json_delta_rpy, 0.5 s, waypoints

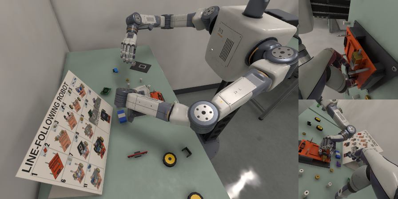R 536 -197 188, 12 32 -94, 35 87 34, 96, tips 15 -12 123, 21 106 124, 4 106 125, -13 107 122, -28 104 102. L 523 -18 56, 1 -72 -70, 100 1 0, 19, tips 12 -23 124, 14 -69 125, 6 -45 63, -10 -43 56, -22 -42 51. Base. Camera 646 549 657, -20 -65 -73, -97 25 4

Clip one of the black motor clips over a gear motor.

{"right": {"position": {"x": 0.9, "y": -0.3, "z": 0.0}, "thumb": {"thumb_x": -0.1, "thumb_y": 0.1, "thumb_z": 0.0}, "index": {"index_x": 0.0, "index_y": -0.1, "index_z": 0.0}, "middle": {"middle_x": 0.0, "middle_y": -0.1, "middle_z": 0.0}, "ring": {"ring_x": 0.0, "ring_y": -0.1, "ring_z": 0.0}, "little": {"little_x": 0.0, "little_y": -0.1, "little_z": 0.0}}, "left": {"position": {"x": 0.1, "y": -1.3, "z": 3.8}, "rotation": {"roll": 0.3, "pitch": 0.0, "yaw": 0.0}, "grip": 0.04, "thumb": {"thumb_x": 7.6, "thumb_y": -39.7, "thumb_z": -16.1}, "index": {"index_x": 8.0, "index_y": 39.2, "index_z": -18.0}, "middle": {"middle_x": 0.0, "middle_y": 0.0, "middle_z": -0.1}, "ring": {"ring_x": -0.1, "ring_y": -0.2, "ring_z": -0.4}, "little": {"little_x": 0.7, "little_y": 0.8, "little_z": -0.1}}, "base": {"forward": 0.0, "left": -0.1, "turn_left": 0.0}}
